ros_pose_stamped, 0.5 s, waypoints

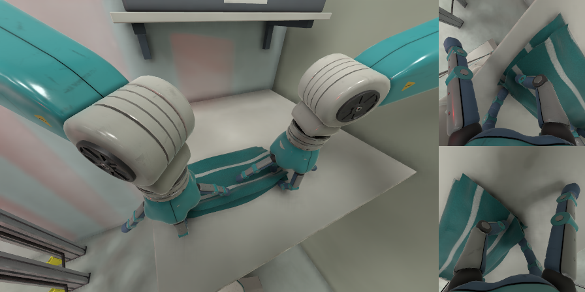R 355 -168 13, 14 3 -99, -99 -9 -14, 23, tips 0 -17 123, 92 0 112, 0 19 122, -96 0 108. L 293 53 13, 14 4 -99, 96 25 14, 22, tips 0 17 123, 92 0 112, 0 -18 122, -96 0 108. Base. Head -6 42. Camera 158 -9 297, 74 -8 -67, -10 -99 0
right_pose: {position: {x: 0.3551, y: -0.1679, z: 0.0131}, orientation: {x: -0.737, y: 0.672, z: -0.040, w: 0.058}}
right_gripper: {position: 0.0227}
right_thumb: {thumb_x: 0.0000, thumb_y: -0.0167, thumb_z: 0.1231}
right_index: {index_x: 0.0922, index_y: 0.0000, index_z: 0.1121}
right_middle: {middle_x: 0.0000, middle_y: 0.0194, middle_z: 0.1217}
right_ring: {ring_x: -0.0961, ring_y: 0.0000, ring_z: 0.1084}
left_pose: {position: {x: 0.2931, y: 0.0530, z: 0.0133}, orientation: {x: 0.608, y: 0.790, z: 0.058, w: 0.043}}
left_gripper: {position: 0.0215}
left_thumb: {thumb_x: 0.0000, thumb_y: 0.0169, thumb_z: 0.1232}
left_index: {index_x: 0.0921, index_y: 0.0000, index_z: 0.1121}
left_middle: {middle_x: 0.0000, middle_y: -0.0180, middle_z: 0.1220}
left_ring: {ring_x: -0.0959, ring_y: 0.0000, ring_z: 0.1084}
base: {forward: 0.0000, left: 0.0000, turn_left: 0.000}
head: {pan: -0.104, tilt: 0.734}

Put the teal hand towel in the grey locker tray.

right_pose: {position: {x: 0.3634, y: -0.1654, z: 0.0108}, orientation: {x: -0.737, y: 0.672, z: -0.041, w: 0.060}}
right_gripper: {position: 0.0094}
right_thumb: {thumb_x: 0.0000, thumb_y: -0.0071, thumb_z: 0.1231}
right_index: {index_x: 0.0958, index_y: 0.0000, index_z: 0.1083}
right_middle: {middle_x: 0.0000, middle_y: 0.0148, middle_z: 0.1229}
right_ring: {ring_x: -0.0963, ring_y: 0.0000, ring_z: 0.1081}
left_pose: {position: {x: 0.3029, y: 0.0557, z: 0.0114}, orientation: {x: 0.608, y: 0.791, z: 0.061, w: 0.043}}
left_gripper: {position: 0.0068}
left_thumb: {thumb_x: 0.0000, thumb_y: 0.0069, thumb_z: 0.1230}
left_index: {index_x: 0.0960, index_y: 0.0000, index_z: 0.1082}
left_middle: {middle_x: 0.0000, middle_y: -0.0123, middle_z: 0.1229}
left_ring: {ring_x: -0.0959, ring_y: 0.0000, ring_z: 0.1083}
base: {forward: 0.0001, left: 0.0000, turn_left: 0.001}
